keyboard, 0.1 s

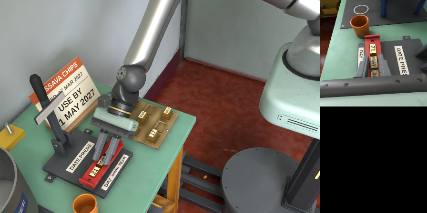R -148 715 494, -34 64 -69, -90 0 43, 21. Camera 767, 0 72 69, 100 0 0

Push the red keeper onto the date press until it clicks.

> f3
